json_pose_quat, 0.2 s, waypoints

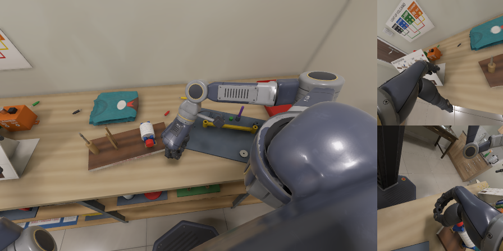R 345 -176 134, -1 0 -100, -22 98 0, 14, tips 15 30 124, 24 59 126, 6 59 125, -10 43 56, -22 42 51. L 572 264 259, 0 0 -100, -100 0 0, 96, tips 15 12 123, 21 -106 124, 4 -106 125, -13 -107 122, -28 -104 102. Base. Camera 94 -43 675, 49 -34 -80, -57 -82 0
{"right": {"position": [0.345, -0.176, 0.134], "rotation": [0.003, 0.109, -0.994, 0.000], "gripper": 0.014, "thumb": [0.015, 0.030, 0.124], "index": [0.024, 0.059, 0.126], "middle": [0.006, 0.059, 0.125], "ring": [-0.010, 0.043, 0.056], "little": [-0.022, 0.042, 0.051]}, "left": {"position": [0.572, 0.264, 0.259], "rotation": [0.000, -0.707, 0.707, 0.001], "gripper": 0.096, "thumb": [0.015, 0.012, 0.123], "index": [0.021, -0.106, 0.124], "middle": [0.004, -0.106, 0.125], "ring": [-0.013, -0.107, 0.122], "little": [-0.028, -0.104, 0.102]}, "base": [0.000, 0.000, 0.000]}

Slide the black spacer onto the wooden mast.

{"right": {"position": [0.369, -0.124, 0.154], "rotation": [0.002, 0.071, -0.997, 0.001], "gripper": 0.000, "thumb": [0.017, 0.043, 0.121], "index": [0.022, 0.050, 0.123], "middle": [0.006, 0.057, 0.124], "ring": [-0.011, 0.043, 0.056], "little": [-0.022, 0.041, 0.051]}, "left": {"rotation": [-0.001, -0.707, 0.707, 0.001]}}
